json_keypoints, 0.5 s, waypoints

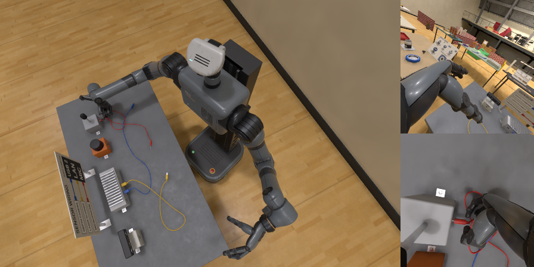R 484 -539 39, 54 57 -61, -44 -43 -79, 10, tips 16 27 107, 25 63 109, 6 44 67, -13 42 60. L 416 450 401, 56 -70 -44, -78 -62 -2, 96, tips 17 13 122, 29 -106 123, 6 -107 125, -18 -107 121. Base. Camera 421 348 1287, -23 -28 -93, -71 70 -4
{"right": {"points": [418.8, -607.4, 112.2, 490.7, -532.1, 50.6, 477.6, -545.0, 26.8], "thumb": [16.4, 26.9, 106.9], "index": [25.4, 62.6, 108.8], "middle": [5.6, 44.2, 66.6], "ring": [-13.4, 41.7, 59.7]}, "left": {"points": [348.3, 533.5, 453.5, 370.4, 413.7, 399.5, 461.4, 485.6, 401.7], "thumb": [16.8, 12.7, 122.0], "index": [29.1, -106.0, 123.5], "middle": [5.6, -106.9, 124.6], "ring": [-18.0, -107.0, 121.0]}, "base": [0.0, 0.0, 0.000]}

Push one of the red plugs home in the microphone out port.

{"right": {"points": [416.5, -605.2, 112.1, 487.3, -529.8, 49.6, 475.3, -541.7, 27.8], "thumb": [17.4, 29.8, 107.9], "index": [25.7, 62.2, 108.9], "middle": [5.6, 43.9, 74.1], "ring": [-13.1, 40.1, 66.7]}, "left": {"points": [348.2, 533.5, 453.6, 370.3, 413.7, 399.6, 461.3, 485.6, 401.8]}, "base": [0.7, 0.0, -0.001]}
